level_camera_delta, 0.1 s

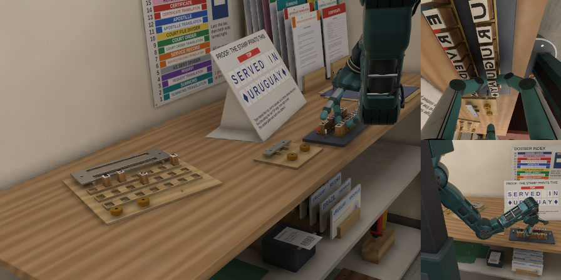R 340 474 1393, -24 96 -15, 31 -7 -95, 81, tips 0 -13 152, 16 9 151, -99 57 134. Base. Camera 519, -3 34 94, 100 8 0

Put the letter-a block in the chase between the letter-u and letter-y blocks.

R502501501499500506485t500506497i492495496m500500500 B500500500
